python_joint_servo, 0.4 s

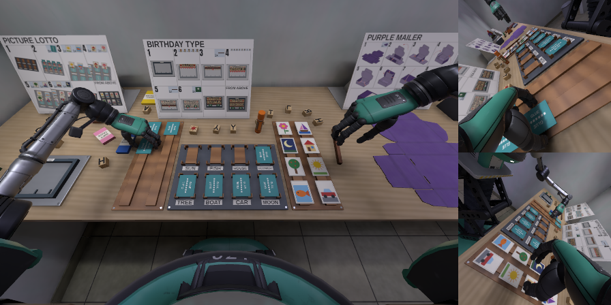R joints 21 58 5 105 100 -104 -65, 397 -333 169, 1 0 -100, 0 100 0, 44, tips 15 17 124, 24 76 125, 6 77 125, -10 40 67, -21 39 59. L joints 39 48 -24 75 90 -91 -84, 490 325 21, 0 -1 -100, 0 100 -1, 65, tips 15 -6 125, 23 -86 126, 6 -87 126, -10 -40 66, -21 -39 60. Torso joints 252. Base. Head 0 48. Camera 127 0 493, 57 0 -82, 0 -100 0
right.servo_j([0.370, 1.020, 0.086, 1.832, 1.751, -1.809, -1.143])
right.gripper.move(0.044)
right.move_thumb(0.015, 0.017, 0.124)
right.move_index(0.024, 0.076, 0.125)
right.move_middle(0.006, 0.077, 0.125)
right.move_ring(-0.010, 0.040, 0.067)
right.move_little(-0.021, 0.039, 0.059)
left.servo_j([0.676, 0.834, -0.421, 1.301, 1.565, -1.582, -1.473])
left.gripper.move(0.065)
left.move_thumb(0.015, -0.006, 0.125)
left.move_index(0.023, -0.086, 0.126)
left.move_middle(0.006, -0.087, 0.126)
left.move_ring(-0.010, -0.040, 0.066)
left.move_little(-0.021, -0.039, 0.060)
torso.move(0.252)
base.move(0.000, 0.000, 0.000)
head.move(0.001, 0.846)

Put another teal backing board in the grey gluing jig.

right.move_thumb(0.015, 0.018, 0.125)
right.move_ring(-0.010, 0.041, 0.066)
left.servo_j([0.676, 0.835, -0.420, 1.302, 1.565, -1.582, -1.472])
left.gripper.move(0.057)
left.move_thumb(0.015, -0.010, 0.125)
left.move_index(0.023, -0.082, 0.126)
left.move_middle(0.006, -0.082, 0.126)
left.move_little(-0.021, -0.039, 0.059)
head.move(0.001, 0.844)
